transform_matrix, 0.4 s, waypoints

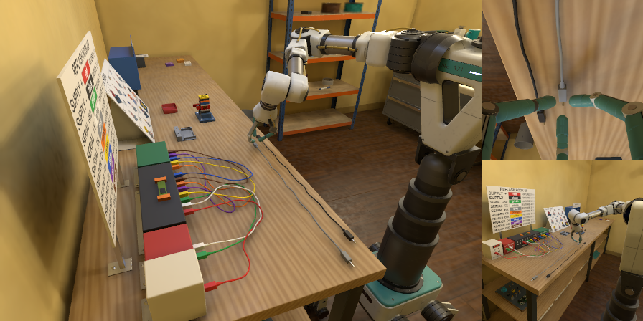R 439 -438 40, -1 -50 -87, 85 -46 25, 20, tips 0 -16 200, 15 8 200, -14 8 200. Base. Camera 836 505 567, -28 -80 -53, -94 33 0
matrix: 0.526 0.850 -0.015 0.439 0.733 -0.463 -0.499 -0.438 -0.431 0.252 -0.867 0.040; gripper: 0.020; thumb: 0.000 -0.016 0.200; index: 0.015 0.008 0.200; middle: -0.014 0.008 0.200
base: 0.000 0.000 0.000

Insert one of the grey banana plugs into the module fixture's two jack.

matrix: 0.507 0.862 -0.002 0.439 0.747 -0.440 -0.498 -0.439 -0.430 0.251 -0.867 0.015
